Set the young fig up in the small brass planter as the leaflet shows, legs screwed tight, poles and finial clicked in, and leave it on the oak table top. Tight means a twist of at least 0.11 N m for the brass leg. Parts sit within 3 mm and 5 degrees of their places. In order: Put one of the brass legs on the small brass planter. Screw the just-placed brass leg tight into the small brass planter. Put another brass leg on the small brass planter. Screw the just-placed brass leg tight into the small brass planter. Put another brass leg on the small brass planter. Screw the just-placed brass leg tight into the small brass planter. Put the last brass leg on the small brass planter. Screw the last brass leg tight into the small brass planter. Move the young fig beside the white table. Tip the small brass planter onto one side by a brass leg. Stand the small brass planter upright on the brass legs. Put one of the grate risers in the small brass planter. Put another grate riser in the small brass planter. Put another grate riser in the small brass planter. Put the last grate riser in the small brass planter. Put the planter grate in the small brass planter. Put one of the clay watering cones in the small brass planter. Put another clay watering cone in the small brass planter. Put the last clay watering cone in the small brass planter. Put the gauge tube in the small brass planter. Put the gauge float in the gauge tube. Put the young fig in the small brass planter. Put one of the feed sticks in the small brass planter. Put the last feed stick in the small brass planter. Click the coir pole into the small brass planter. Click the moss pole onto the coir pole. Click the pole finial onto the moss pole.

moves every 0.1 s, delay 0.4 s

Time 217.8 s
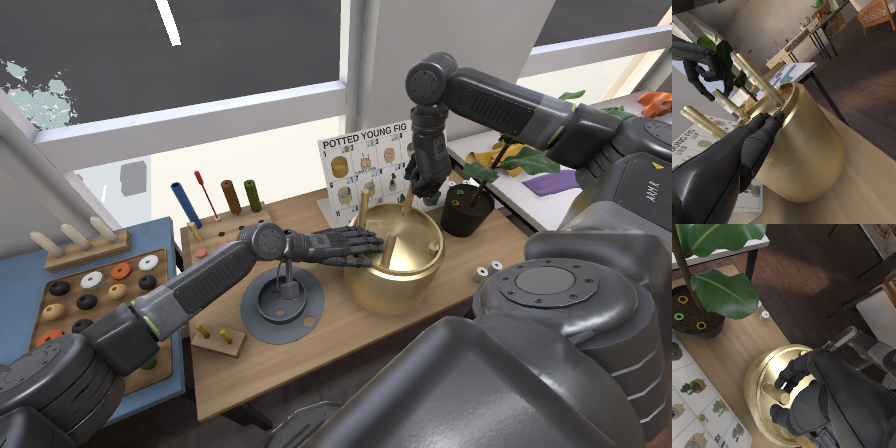C549 R542599372472591531560542432018t515531624i524564626m506565626r490541566l479540559e596552325 L502636337527595512410530467029t555396574i527357596m504346602r482355597l460377585e420586265 E462548

R496500500500550500500t502517494i498487496m500489496r500500498l500500498 Lt493498501
R496499500500555500500t504528487i497483494m499483493r500500497 Ll500499500
R496499501501557500500t505530486i497483494m499482492l501500497 Lt492498501i499501502
R496499502501557500500r500500497
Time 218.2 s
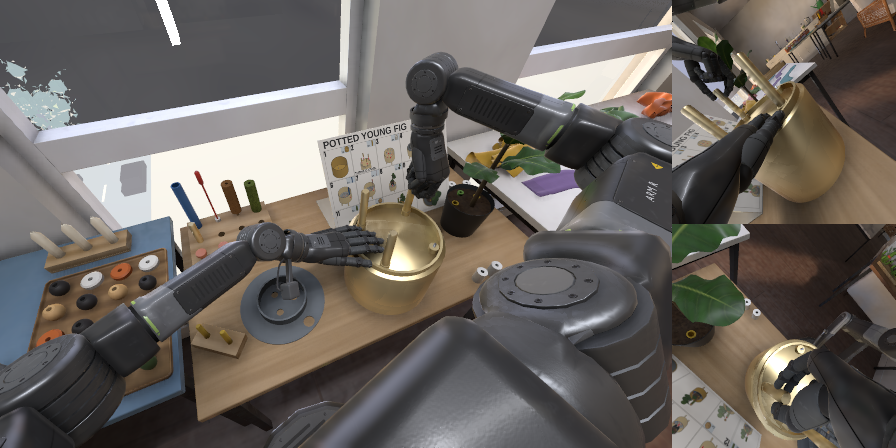C549 R542599372483591539536542417016t514533624i524563626m506566625r490541566l479540559e595552325 L502636337528595511410530467029t555396574i527357596m504346601r482354597l460378585e420586265 E462548

R497499502501558500500m500482492r500500497l501501498 Lr501500500l500502503
R497499503501558500500l500501498 Lt495499500i500500501l500503503
R498499503501557500500r500500497l500500498 Lr501500499
R498499503502557500500l500500498 Lt496499500i500500501r500501500
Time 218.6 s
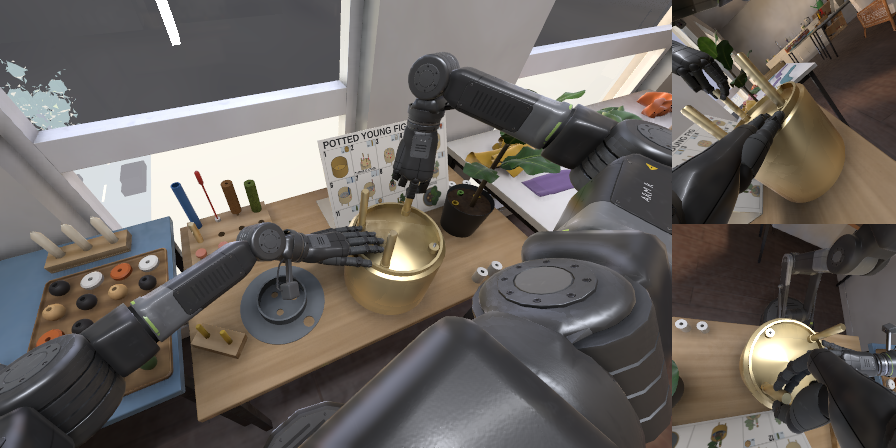C549 R542600372517591538465542416012t515536623i525560625m505565625r490541562l479540556e595553326 L502636337528595512410530467029t555396575i526357597m504346602r482355598l460375583e420586265 E462548

R499499503502557499500m500481492r500501497l500501498 Lt494498500i500503503r500500499l500501500
R500499503501557499500 Li500504504r500499498
R500499503500557499500 Li501500500r500499498l500501501
R501500503500557498500r499501499l500501499 Li500499499m503518516r500499497l500500501
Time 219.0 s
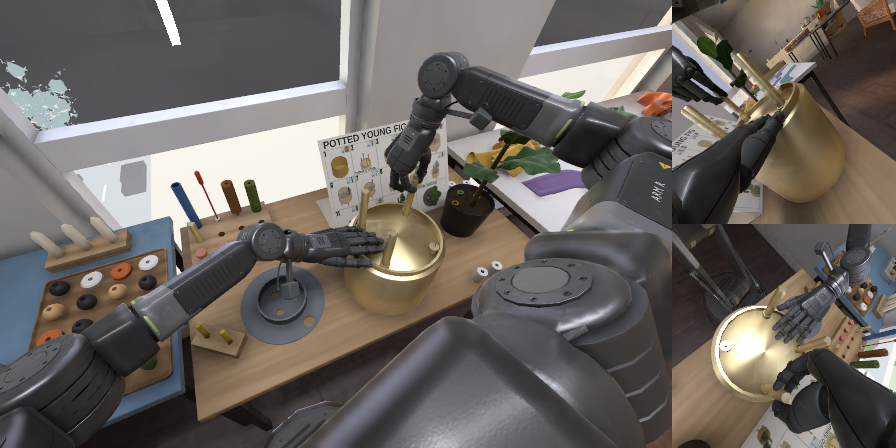C549 R542600371537591517418541460012t515536623i525560625m506566625r491541559l479540554e597551324 L502636337527595512410530467030t555396574i526356596m504346602r483355598l460377585e420586265 E462548

R501499502500556498500 Lr500499497l500499500
R501499501500546499500 Li500503503r499498496l500499499
R501500501500533499500 Li500503502r499498495
R500499500499518499500 Li500501501r499497494
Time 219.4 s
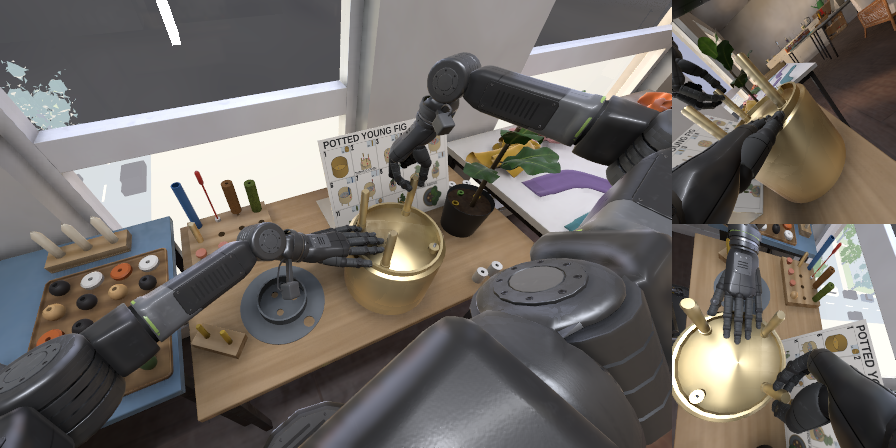C549 R542600371537591481419541541012t516535624i526560625m507566625r490542557l478542552e601545319 L502636337528595512410530467030t555396574i527356597m505347602r483356598l460378586e420586265 E462548

R500499500 Li500500499
Lt494498501r500501502
R500499500499500499500
Li500501501l500501501
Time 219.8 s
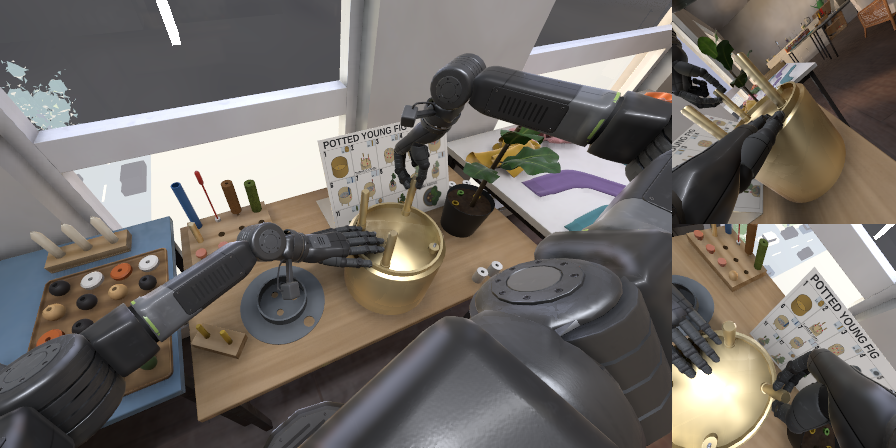C549 R542600371523591466449541576012t516535624i526560625m507566625r490542557l478542551e602542318 L502636337528595512410530467030t555396574i527356596m505346602r482354595l460377585e420586265 E462548

R500499500499504499500 Lm502519517
R500499500499510499500 Lt492498501
R500499500499515499500 Ll500501501
R501499500498517500500 Lt493498501i501501502l500501502
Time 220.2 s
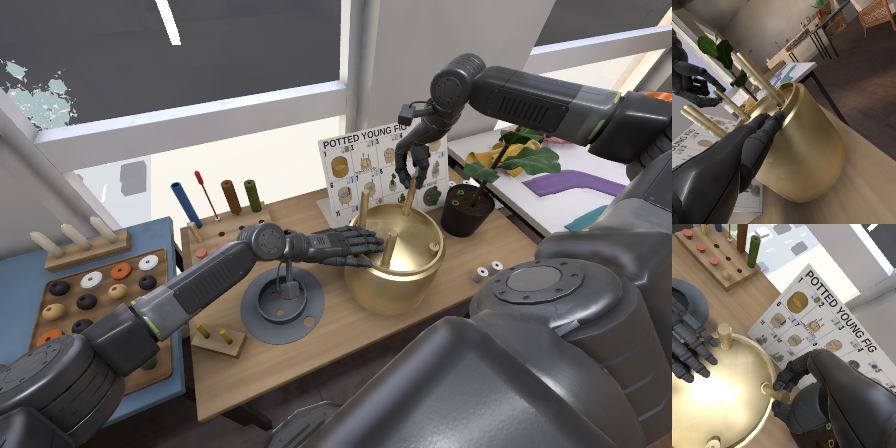C549 R542600371523591466450541576012t516535624i526560625m507566625r490542557l478542551e602542317 L502636337528595511410530467030t555396574i527356596m505346601r482354596l460377584e420586265 E462548

R501499500498517500500 Lt495499500m502520517
R500499500499517499500 Ll499501501
R500499500499517499500 Lt495499500i500501501
R500499500499517500500
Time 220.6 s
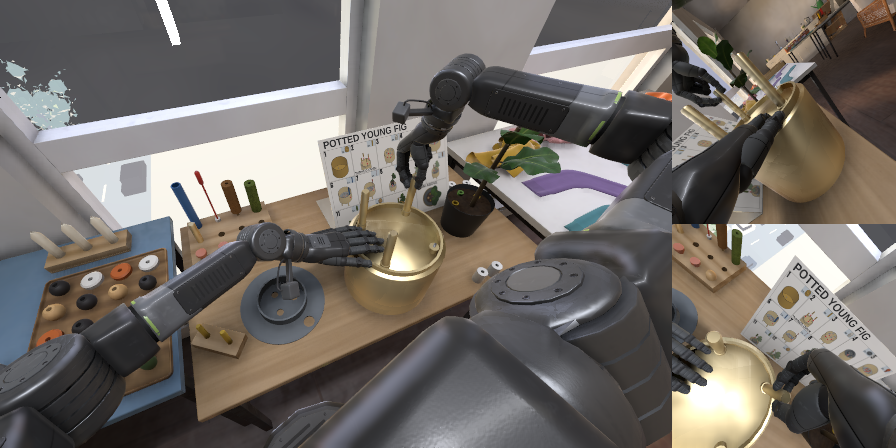C549 R542600371516591462465541584012t516535624i526560625m507566625r490542557l478542551e602542317 L502636337528595511410530467030t555396575i527356596m504346602r482355597l460377585e420586265 E462548

R501499500498516500500 Lt496498500
R501499500498516500500
R500499500498517500500 Lt494498501
R500499500499517500500t506529486m498480490r500501499 Lt495499501l500500501
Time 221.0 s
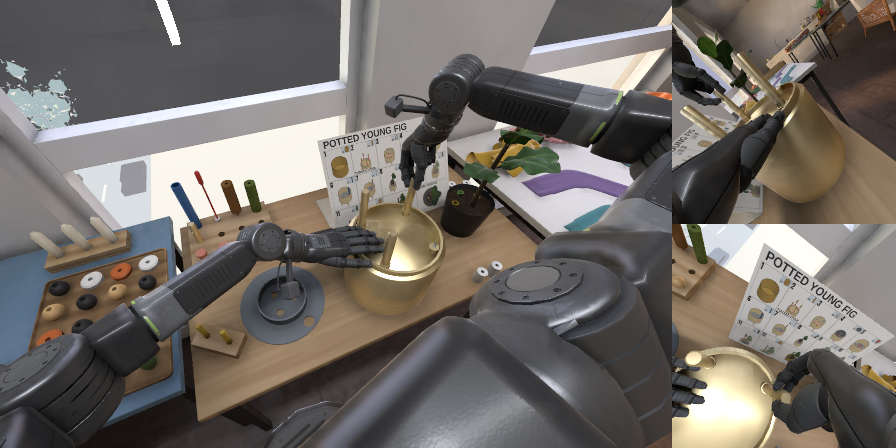C549 R542600371506591460487541590012t516535624i525559625m507565625r490542557l478542551e602542317 L502636337528595512410530467030t555396574i527357597m504347602r482355597l460378585e420586265 E462548

R501499499499517499500
R501499499498517499500 Lt496499500
R501499500498517500500 Lt495498500m502519517l500501501
R501499500498517500500
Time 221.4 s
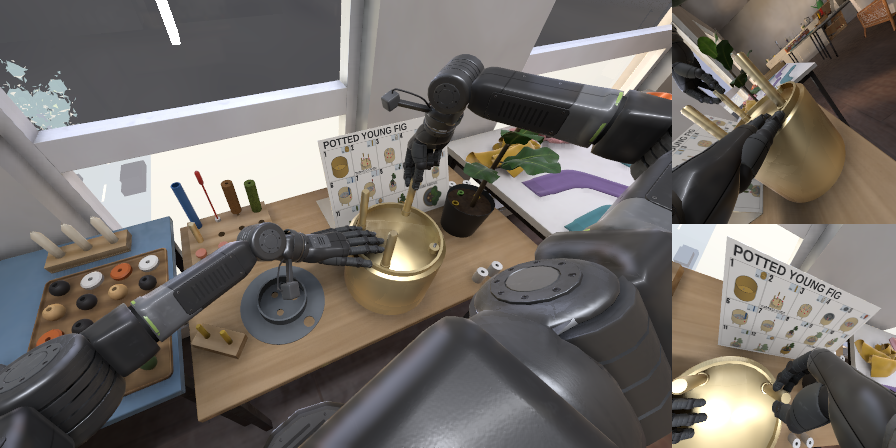C549 R542600371496591459508541591012t514535624i525558625m507566625r490542556l478542551e602542317 L502636337528595512410530467030t555396575i527356596m504347602r482355597l460377585e420586265 E462548

R501499499499515500500 Lt494498500l500502502
R501499499499510500500 Ll500501501
R501499499498507500500 Lt496499500l500502502
R501499499498506500500t510529486m500481491 Lt495498500l499501501
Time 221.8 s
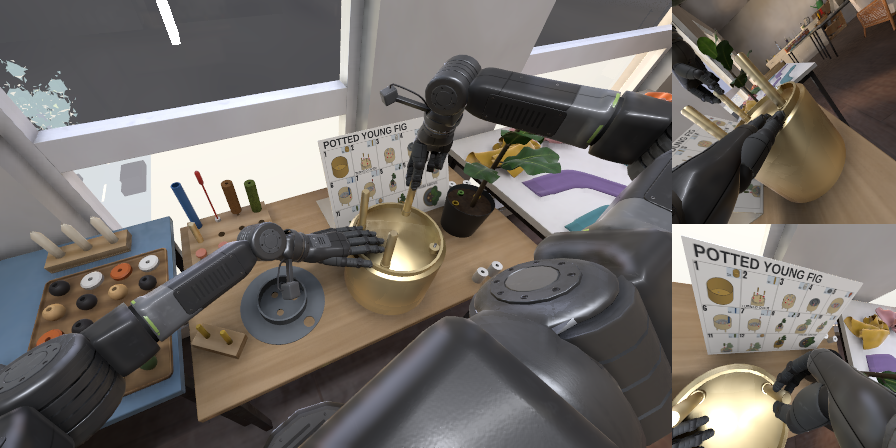C549 R542600371486591461530541586011t513535623i525558625m505565625r490543556l478542551e602542317 L502636337527595512410530467029t556396575i527357597m504347602r482355597l460376584e420586265 E462548

R501499499498506500500 Ll499502502
R501499499498506500500 Li499500501m502518516l499501500
R499499500500498500500 Lt494498500l499502501
Lt493498500l499501500
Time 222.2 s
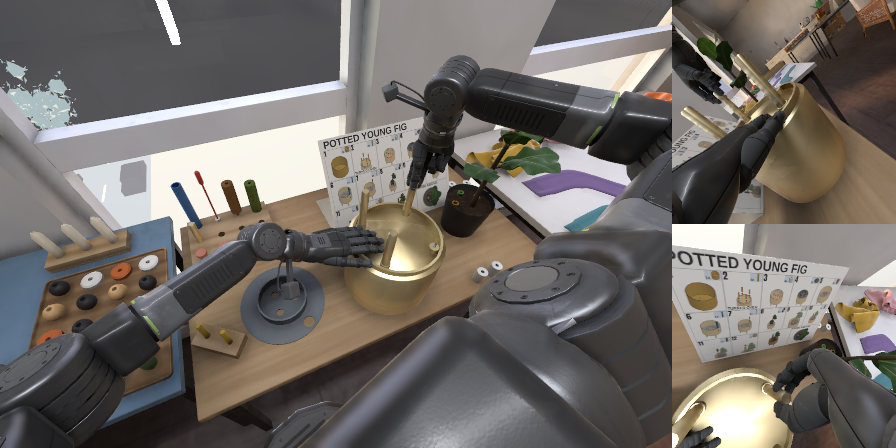C549 R542600371482591463539541582011t512535623i525558625m505565625r490543556l478542551e602542317 L502636337527595512410530468029t556396575i527357597m504347603r482355597l461377585e421586265 E462548

Lt494498499i500501500m502517515l499502501
Rt511528486i495485493m502483492 Lt495498499i500503503l499501500
Lt496498499i501500499m503517515l500501500
R499499501499502500500 Lt495498499i501499498l500500499
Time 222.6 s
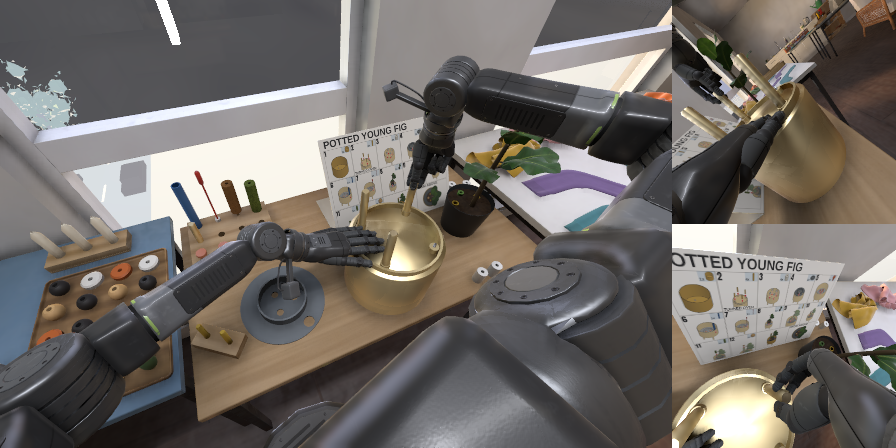C549 R542600371481592464540540582009t513536623i526558625m503563624r490543556l478542551e602542317 L502636337527595512410530468029t555396575i526356597m504347603r482355597l460377585e420586266 E462548

R499499501499506500500 L497511499i501499497m503516514l500499497
R499499501499509500500 Li501499497l499498496
R499499501499510500500 Lt494498501i501499497l499498495
R499499501499509500500 L497510498i501499496m503516514l499498495
